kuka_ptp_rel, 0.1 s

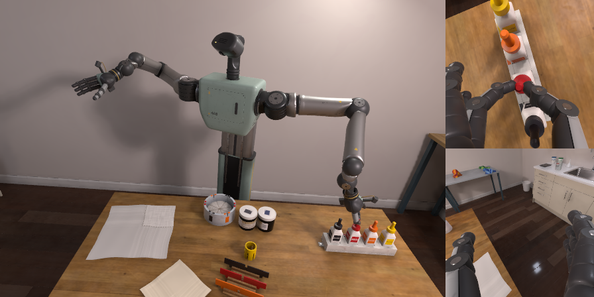R joints 87 125 -57 134 -47 -9 -154, 437 -557 609, 92 -22 -34, -22 -97 3, 126, tips 0 -75 145, 23 74 147, 0 74 147, -23 74 147. L joints 53 104 -88 106 -66 -26 -87, 205 705 174, -16 43 -89, 99 1 -17, 6, tips 0 12 144, 23 -82 144, 0 -12 146, -23 -80 145. Torso joints 829. Base. Camera 1278 462 1007, -81 -33 -49, -40 92 5

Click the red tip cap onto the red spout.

L: PTP_REL {A1 -0.21, A2 -0.10, A3 -0.32, A4 -0.21, A5 0.58, A6 -0.03, A7 -0.15}
L: GRIP(0.0)
